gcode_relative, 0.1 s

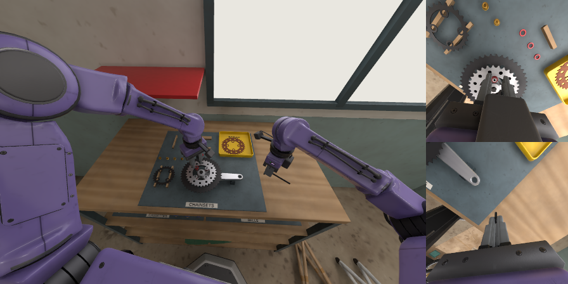R 469 -130 124, 0 0 -100, 89 -45 0, 4. L 471 170 92, 0 0 -100, 76 -65 0, 24. Base. Head 13 46. Camera 128 17 599, 68 15 -72, 22 -98 0

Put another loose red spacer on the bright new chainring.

T1 G91 G1 X0.0 Y0.0 Z0.0 A0.0 B0.0 C0.0 S0.0
T2 G91 G1 X15.0 Y8.1 Z-0.2 A0.0 B0.0 C-5.5 S28.1
